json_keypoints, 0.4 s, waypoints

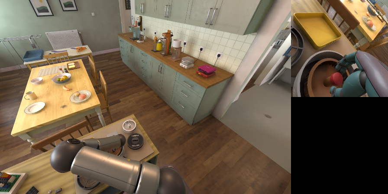R 512 129 884, 0 0 -100, 92 39 0, 40, tips 15 19 124, 24 74 126, 6 75 125, -10 40 66, -21 39 59. Base. Camera 16 114 1765, 66 -38 -65, -49 -87 0
{"arm": {"points": [512.3, 128.7, 1004.5, 484.1, 117.3, 884.5, 539.7, 141.0, 884.4], "thumb": [14.9, 19.2, 124.5], "index": [23.9, 74.4, 125.5], "middle": [5.8, 74.9, 125.4], "ring": [-10.0, 40.2, 66.0], "little": [-21.0, 39.4, 59.1]}, "base": [0.0, 0.0, 0.000]}

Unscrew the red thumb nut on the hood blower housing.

{"arm": {"points": [512.3, 128.6, 1005.0, 486.6, 145.0, 885.1, 537.4, 112.4, 885.0], "thumb": [14.7, 18.7, 124.5], "index": [23.9, 74.3, 125.5], "middle": [5.8, 74.7, 125.3], "ring": [-10.0, 40.2, 66.1], "little": [-21.5, 39.4, 58.6]}, "base": [0.0, -0.1, 0.000]}
